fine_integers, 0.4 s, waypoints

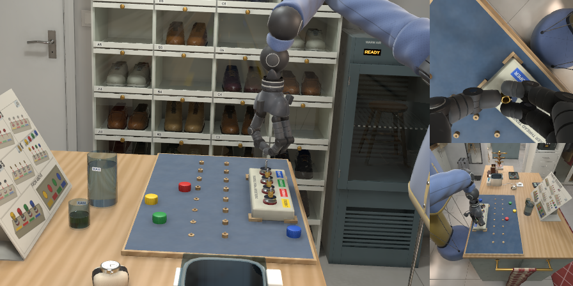R 525 -280 95, 0 -1 -100, -70 71 -1, 0, tips 0 -12 158, 15 9 160, -15 10 160. Camera 563 1376 610, 6 -96 -29, -100 -8 4
52524,-28022,9539,11897,-29020,125,0,0,-1156,15828,1517,862,16011,-1517,965,16018

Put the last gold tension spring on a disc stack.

54182,-24270,10630,11452,-29223,25,0,0,-971,15777,1517,743,15964,-1517,907,15940
